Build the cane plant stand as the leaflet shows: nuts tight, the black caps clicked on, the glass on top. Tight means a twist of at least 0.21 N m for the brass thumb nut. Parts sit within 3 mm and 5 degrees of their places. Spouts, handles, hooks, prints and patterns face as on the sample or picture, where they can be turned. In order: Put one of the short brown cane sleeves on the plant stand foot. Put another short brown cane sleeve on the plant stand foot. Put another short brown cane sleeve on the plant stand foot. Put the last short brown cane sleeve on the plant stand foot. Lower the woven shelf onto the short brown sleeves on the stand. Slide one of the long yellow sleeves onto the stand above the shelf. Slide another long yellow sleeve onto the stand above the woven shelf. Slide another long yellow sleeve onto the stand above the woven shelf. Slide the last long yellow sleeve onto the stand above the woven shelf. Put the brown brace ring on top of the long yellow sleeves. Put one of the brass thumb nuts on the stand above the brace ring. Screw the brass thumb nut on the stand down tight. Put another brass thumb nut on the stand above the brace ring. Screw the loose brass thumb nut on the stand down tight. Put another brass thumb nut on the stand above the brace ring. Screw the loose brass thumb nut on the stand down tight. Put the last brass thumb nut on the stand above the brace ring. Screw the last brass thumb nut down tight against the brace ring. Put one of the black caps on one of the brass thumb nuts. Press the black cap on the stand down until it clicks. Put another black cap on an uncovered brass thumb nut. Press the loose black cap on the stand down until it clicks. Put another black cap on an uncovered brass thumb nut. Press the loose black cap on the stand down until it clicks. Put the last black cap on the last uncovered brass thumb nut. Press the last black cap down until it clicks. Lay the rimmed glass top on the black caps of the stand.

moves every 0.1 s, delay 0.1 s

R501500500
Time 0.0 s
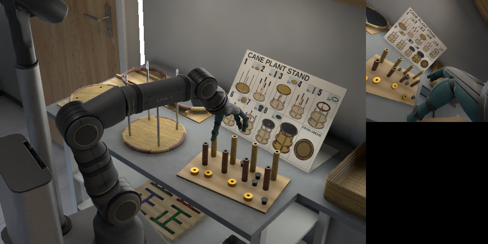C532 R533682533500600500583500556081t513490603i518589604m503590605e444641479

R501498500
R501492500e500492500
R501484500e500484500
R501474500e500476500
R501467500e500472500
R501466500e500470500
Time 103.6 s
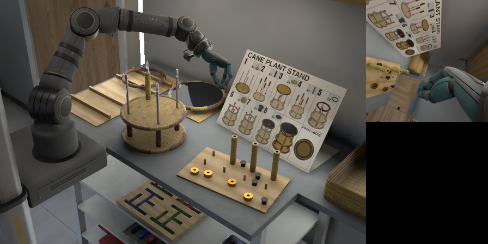C532 R532674587505567426600500506000t512533604i518541605m503541605e427631603

R502503498504500500500t500502499i500503500m500501500
R504507496509500501500t500495500i500507500m500509501
R507513493517500501500t500487500i501516501m500513500
R510519490524500502500t500484500i500518500m500515500
R514525487532501502500m500513500
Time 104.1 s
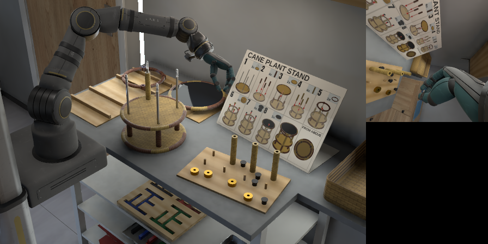C532 R533676586504574433600500506012t512526604i518551606m503551605e428630601

R516530485538501502500
R517534484543501502500
R517535483545501502500
R517536483546501502500
R516537483546501501500
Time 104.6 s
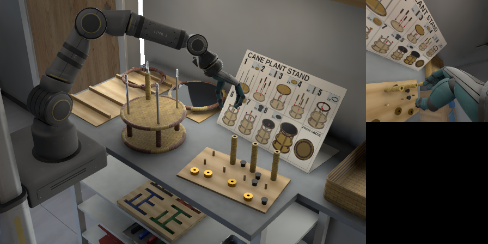C532 R538689582500597476600501505031t512517604i518561606m503561605e435624587

R515537484545501501500
R513537486544501501500
R511534488539501501500
R509530490534501500500
R507522493526501500500
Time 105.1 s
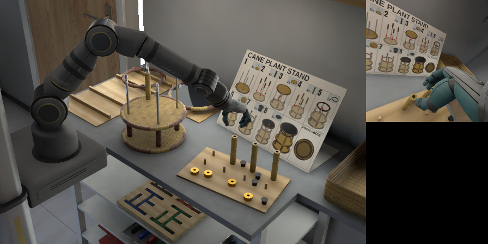C532 R544705578498594534600501504032t512517604i518561606m503561605e449627562

R504516495519501500500
R503509497512500500500
R501505499
hold
hold
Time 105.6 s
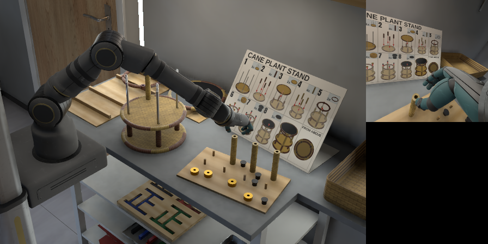C532 R545709577498587550600500504032t512517604i518561606m503561605e452630554

hold
hold
R499507505
R499513510
R499519512
R500521510
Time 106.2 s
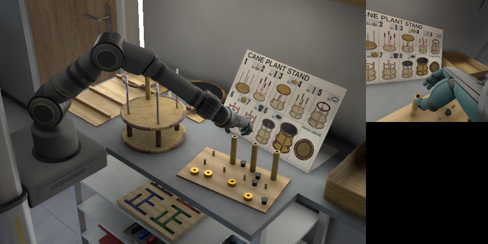C532 R545711579498586550600500504032t512517604i518561606m503561605e452631554

R499521506
R500520503
R500519501
R500517500
R500512500
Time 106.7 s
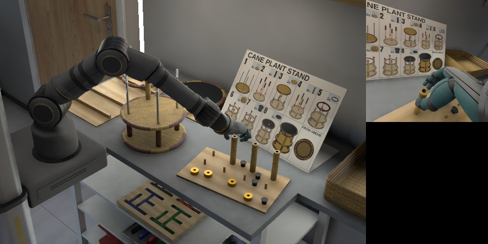C532 R545719581498587550600500504032t512517604i518561606m503561605e456635553

hold
hold
hold
hold
Rt500505500i500493499m500495500
hold
